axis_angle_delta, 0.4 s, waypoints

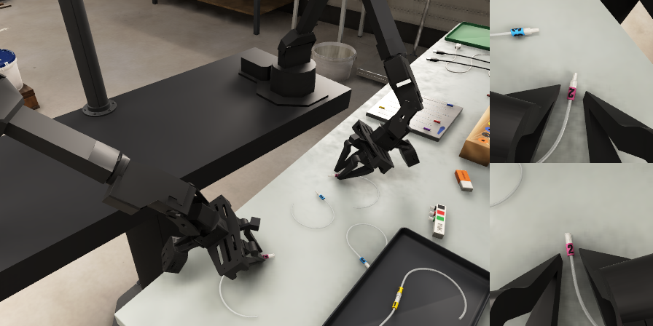R 419 -3 11, 27 52 -81, 88 -47 0, 19. L 377 297 12, -35 -46 -82, -79 62 -1, 25. Camera 729 -308 572, -58 52 -63, 66 75 0

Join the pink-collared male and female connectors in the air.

right position: 0.0 0.0 0.0; rotation: -0.14 -0.06 -0.99 0.2; gripper: 0.0
left position: -0.1 0.0 0.0; rotation: 0.15 0.99 0.04 0.2; gripper: 0.0
